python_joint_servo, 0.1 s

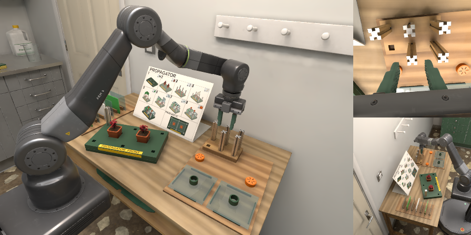R joints 24 51 55 0 74 -28, 619 -316 163, 0 0 -100, 8 -100 0, 42. Torso joints 488. Base. Camera -89 -568 600, 71 50 -50, 60 -80 4
arm.servo_j([0.413, 0.896, 0.957, 0.002, 1.286, -0.489])
arm.gripper.move(0.042)
torso.move(0.488)
base.move(0.000, 0.000, 0.000)

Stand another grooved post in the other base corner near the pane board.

arm.servo_j([0.413, 0.901, 0.962, 0.002, 1.276, -0.489])
